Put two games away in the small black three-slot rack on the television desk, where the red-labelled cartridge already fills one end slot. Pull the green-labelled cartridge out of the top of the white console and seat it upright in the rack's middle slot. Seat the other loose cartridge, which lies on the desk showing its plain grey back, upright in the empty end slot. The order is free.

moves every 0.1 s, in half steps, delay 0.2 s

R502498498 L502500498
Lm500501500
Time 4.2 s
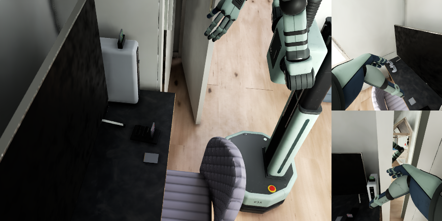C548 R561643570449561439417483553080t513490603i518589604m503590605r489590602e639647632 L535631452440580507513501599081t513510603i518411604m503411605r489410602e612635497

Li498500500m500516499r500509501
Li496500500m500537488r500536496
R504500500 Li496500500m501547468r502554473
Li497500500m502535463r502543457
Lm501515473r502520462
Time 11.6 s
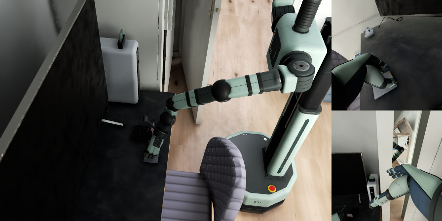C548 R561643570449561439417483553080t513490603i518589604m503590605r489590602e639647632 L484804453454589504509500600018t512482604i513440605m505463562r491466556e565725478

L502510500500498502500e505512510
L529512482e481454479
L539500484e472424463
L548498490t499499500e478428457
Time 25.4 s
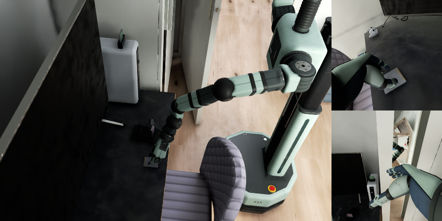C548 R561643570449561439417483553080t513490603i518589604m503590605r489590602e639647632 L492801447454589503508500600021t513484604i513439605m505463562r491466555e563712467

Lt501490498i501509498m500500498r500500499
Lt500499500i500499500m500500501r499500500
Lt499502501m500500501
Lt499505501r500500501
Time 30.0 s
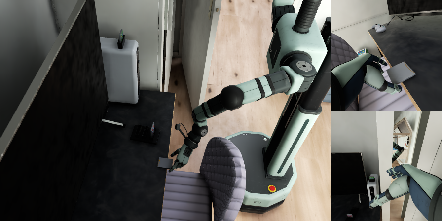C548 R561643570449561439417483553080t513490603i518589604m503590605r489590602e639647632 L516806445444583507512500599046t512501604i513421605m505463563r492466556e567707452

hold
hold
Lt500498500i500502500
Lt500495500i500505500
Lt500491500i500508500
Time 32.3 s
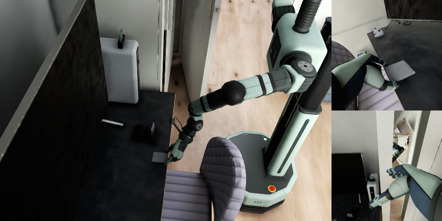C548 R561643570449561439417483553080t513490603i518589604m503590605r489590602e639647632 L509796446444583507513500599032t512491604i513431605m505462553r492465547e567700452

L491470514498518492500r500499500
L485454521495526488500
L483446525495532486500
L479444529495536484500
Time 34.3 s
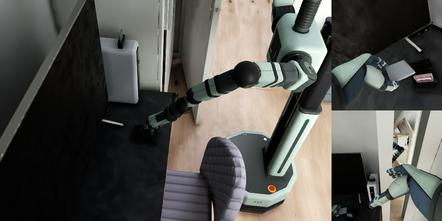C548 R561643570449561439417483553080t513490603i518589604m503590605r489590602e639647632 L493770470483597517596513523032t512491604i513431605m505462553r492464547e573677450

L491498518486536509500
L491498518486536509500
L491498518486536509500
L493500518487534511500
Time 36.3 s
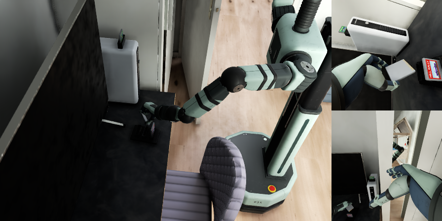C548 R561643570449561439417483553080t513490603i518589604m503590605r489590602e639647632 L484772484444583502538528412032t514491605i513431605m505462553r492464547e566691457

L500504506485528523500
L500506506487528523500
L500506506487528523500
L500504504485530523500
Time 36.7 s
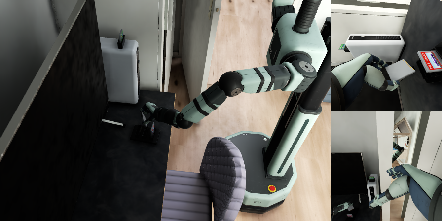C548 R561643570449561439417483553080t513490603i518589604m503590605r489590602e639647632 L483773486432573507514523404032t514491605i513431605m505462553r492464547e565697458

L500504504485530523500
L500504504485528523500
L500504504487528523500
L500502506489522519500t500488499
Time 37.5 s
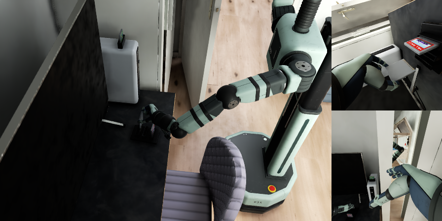C548 R561643570449561439417483553080t513490603i518589604m503590605r489590602e639647632 L482774487420556521478505403032t513491605i513431605m505462553r492464547e566712457

L504498500498502502500
hold
hold
hold
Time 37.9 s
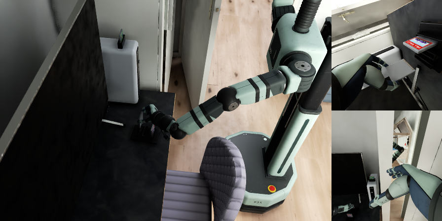C548 R561643570449561439417483553080t513490603i518589604m503590605r489590602e639647632 L482774487420555522476503403032t513491605i513431605m505462553r492464547e566714457

hold
hold
Lt499488499
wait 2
L496508506
L491518512e510560501
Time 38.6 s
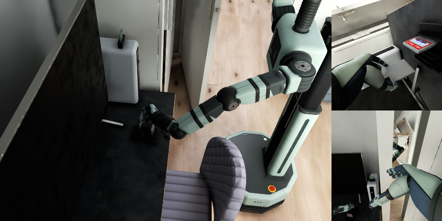C548 R561643570449561439417483553080t513490603i518589604m503590605r489590602e639647632 L482774488420555522476504403032t512491604i513431605m505462553r492464547e566714457

L487524515498500500500e516578509
L486524509e519574513
L492536502498500500500
L500540500
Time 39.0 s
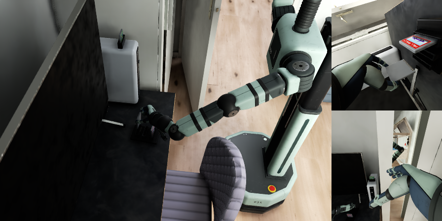C548 R561643570449561439417483553080t513490603i518589604m503590605r489590602e639647632 L478779490420555522476503403032t512491604i513431605m505462553r492464547e569727459

L504530502
L504518504
L504512502500500500500
L504510502
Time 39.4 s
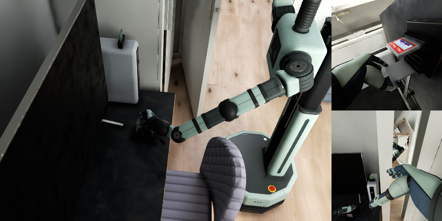C548 R561643570449561439417483553080t513490603i518589604m503590605r489590602e639647632 L478786489420555521476502403032t512491604i513431605m505462553r492464547e571733461

hold
Lt503488499
hold
hold
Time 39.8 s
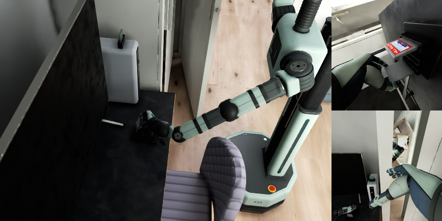C548 R561643570449561439417483553080t513490603i518589604m503590605r489590602e639647632 L478787489419555521476502403032t511491604i512431605m505462553r492464547e571734461

L504496502
L504492502e495482488
L506492500e495478484
L506492498e497482486
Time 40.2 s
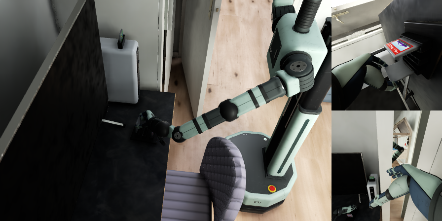C548 R561643570449561439417483553080t513490603i518589604m503590605r489590602e639647632 L478787489420556521476502403032t512491604i512431605m505462553r492464547e571733460

L506492498e497488490
L506492498
L506492498
hold
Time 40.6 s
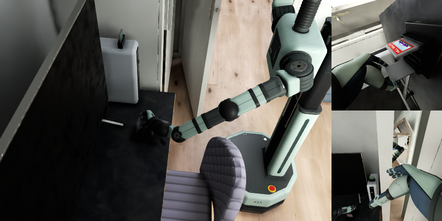C548 R561643570449561439417483553080t513490603i518589604m503590605r489590602e639647632 L478786489420556521476502403032t513491605i513431605m505462553r492464547e570729458

L504496500
hold
hold
hold
L504494504498498498500
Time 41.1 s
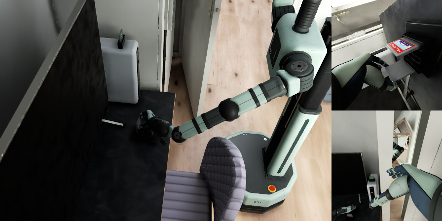C548 R561643570449561439417483553080t513490603i518589604m503590605r489590602e639647632 L478785489420556521476502403032t513491605i513431605m505462553r492464547e570729457

L504494502496494496500
L502492500494492498500
L504496498496494498500
L504496500
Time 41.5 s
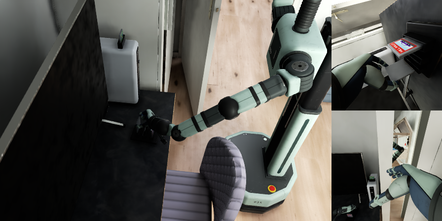C548 R561643570449561439417483553080t513490603i518589604m503590605r489590602e639647632 L478785489420558517479500402032t513491605i513431605m505462553r492464547e569723456

hold
L504498500498500500500
hold
hold
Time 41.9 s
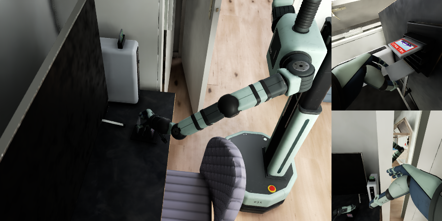C548 R561643570449561439417483553080t513490603i518589604m503590605r489590602e639647632 L478785488420558516480499402032t513491605i513431605m505462553r492464547e568721455

L502496502
hold
hold
L502498502
L500500504
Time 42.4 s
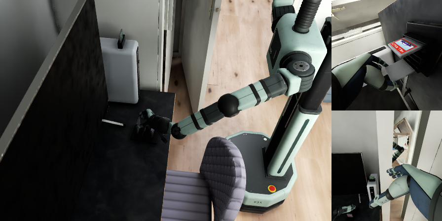C548 R561643570449561439417483553080t513490603i518589604m503590605r489590602e639647632 L478785489420558516480499402032t513491605i513431605m505462553r492464547e568721455

L502504504
L504508502
L504510500
L504508502
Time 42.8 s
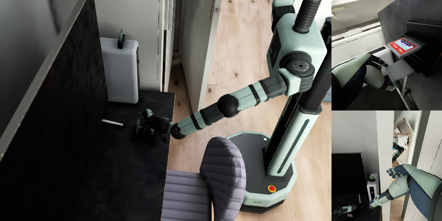C548 R561643570449561439417483553080t513490603i518589604m503590605r489590602e639647632 L478786489420558515480499402032t513491605i513431605m505462553r492464547e568723456

L504504500
hold
hold
hold
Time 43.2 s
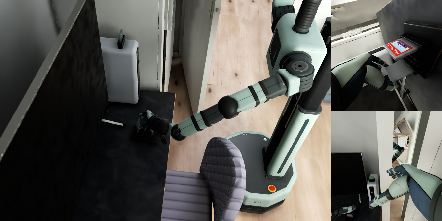C548 R561643570449561439417483553080t513490603i518589604m503590605r489590602e639647632 L478788489420558516480499402032t513491605i513431605m505462553r492464547e569725457

L502504502
L502512502
L504516504
L504512502t500491499i501509499
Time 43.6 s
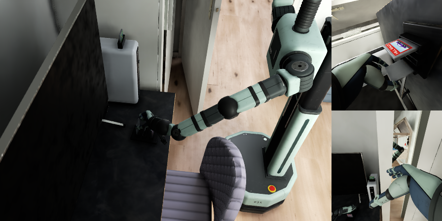C548 R561643570449561439417483553080t513490603i518589604m503590605r489590602e639647632 L478789489420558516480499402032t513491605i513431605m505462553r492464547e569728458

L504506500t500497500i500503500
L504502500t500501500i500499500
hold
Lt500501500i500499500
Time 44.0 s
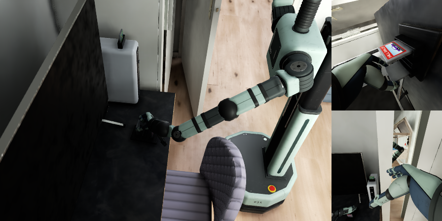C548 R561643570449561439417483553080t513490603i518589604m503590605r489590602e639647632 L478791489420558515480499402033t513492604i513430606m505462553r492464547e570732460

Lt500501500i500499500
Lt500503500i500497500
Lt500506500i500494500m500501503r500501502
Lt500507500i500493500m500500505r500501504
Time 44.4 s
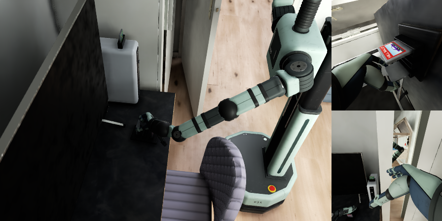C548 R561643570449561439417483553080t513490603i518589604m503590605r489590602e639647632 L478791489420558515480499402037t513494605i513428606m505462553r492464547e570732460

Lm500500505r500501504
Li500497500m500500505r500501505
Lm500500504r500501504
Lm500501504r500501503
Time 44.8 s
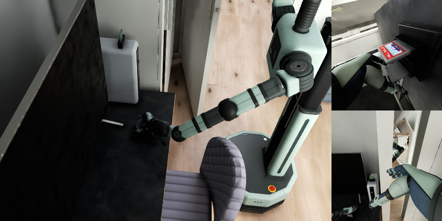C548 R561643570449561439417483553080t513490603i518589604m503590605r489590602e639647632 L478791489420558515480499402046t513501605i513422606m505463558r492466552e570732460

Lr500500502
hold
hold
hold
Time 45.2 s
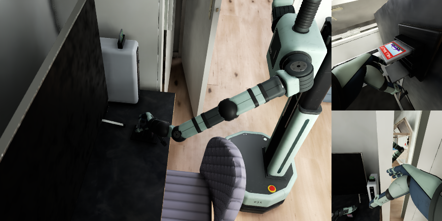C548 R561643570449561439417483553080t513490603i518589604m503590605r489590602e639647632 L478791489420558515480499402046t513501604i513421606m505464562r492466555e570732460

hold
L504478502
L504456502
L504434498
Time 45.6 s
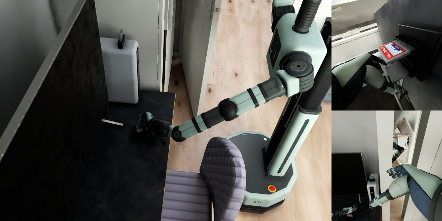C548 R561643570449561439417483553080t513490603i518589604m503590605r489590602e639647632 L478790489420558516480499402046t513501604i513421606m505464562r492466555e570730459

L506422502t500502500i500498500
L508414510500498500500
L513410521500498502500t500501500
L518408535500498504500
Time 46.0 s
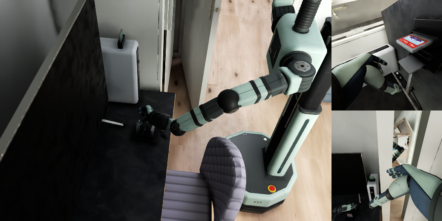C548 R561643570449561439417483553080t513490603i518589604m503590605r489590602e639647632 L478775490420558515481499402049t513502604i513419606m505464562r492466555e566709455

L522408545502498504500
L523408551502498504500
L523406551502498506500
L523408549500496506500
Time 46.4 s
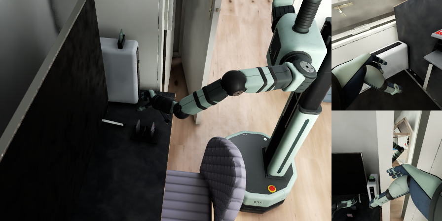C548 R561643570449561439417483553080t513490603i518589604m503590605r489590602e639647632 L481756498418555514483500402049t513502604i513419606m505464562r492466555e568687456

L523408549500496506500
L523408551500498506500
L523408551502498506500
L523408549502496504500
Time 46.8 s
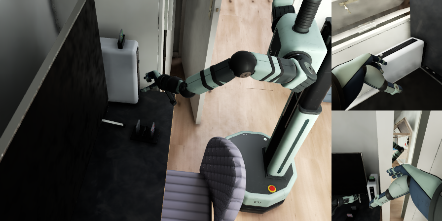C548 R561643570449561439417483553080t513490603i518589604m503590605r489590602e639647632 L485737509415551512485499401049t513502604i513419606m505464562r492466555e573669460

L523406549502496504500
L523406549500498506500
L521408549500498506500
L515408551502496506500
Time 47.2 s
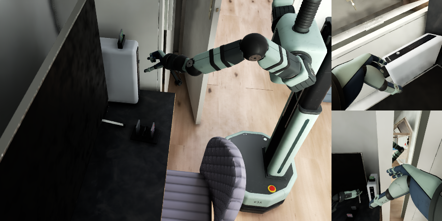C548 R561643570449561439417483553080t513490603i518589604m503590605r489590602e639647632 L490718519413548511487500401049t513502604i513419606m505464562r492466555e580656465

L505414556502496506500
L481430565
L457452568500498504500
L433480567
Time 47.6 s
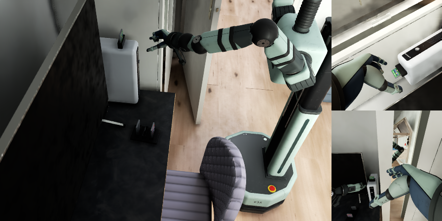C548 R561643570449561439417483553080t513490603i518589604m503590605r489590602e639647632 L490700531411545509489500401049t513502604i513419606m505464562r492466555e585649473

L423500560
L430510546
L448508533
L473502517
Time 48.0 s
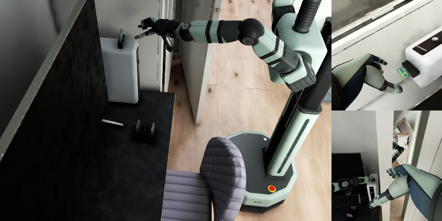C548 R561643571449561439417483553080t513490603i518589604m503590605r489590602e639647632 L473700544411545509490500400049t513502604i513419606m505464562r492466555e576661484

L494498506
L502496498
hold
hold
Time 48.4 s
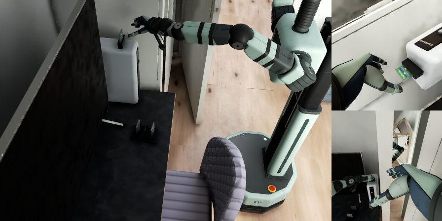C548 R561643570449561439417483553080t513490603i518589604m503590605r489590602e639647632 L471700546411544509490500400049t513502604i513419606m505464562r492466555e573666487

hold
hold
hold
L504498494
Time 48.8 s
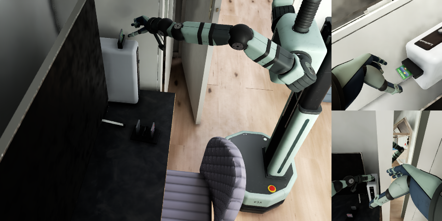C548 R561643570449561439417483553080t513490603i518589604m503590605r489590602e639647632 L470700546411544509490500400049t513502604i513419606m505464562r492466555e572666487

hold
hold
hold
R502498498
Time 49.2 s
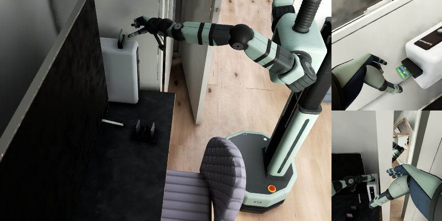C548 R561643570449561439417483553080t513490603i518589604m503590605r489590602e639647632 L470700545411544509490500400049t513502604i513419606m505464562r492466555e572666487

R502490498e496490500 L504490498e496496498
R504478498e498478500 L504476498e496484498
R504470498e498470500 L504468498e496476500
R504476498e496476500 L504476498e496482502
hold
